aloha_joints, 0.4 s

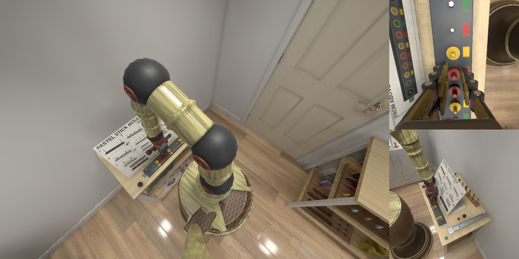R joints -3 11 46 112 0 11 92, 402 18 838, -1 0 -100, -100 -1 1, 21. Torso joints 278. Base. Camera 21 142 1753, 34 -38 -86, -75 -67 0
[-0.047, 0.194, 0.802, 1.959, 0.003, 0.191, 1.601, 0.16, 0.278, 0.000, 0.000, 0.000]

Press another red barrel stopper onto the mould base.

[-0.047, 0.196, 0.804, 1.959, -0.001, 0.188, 1.605, 0.00, 0.278, 0.000, 0.000, 0.000]
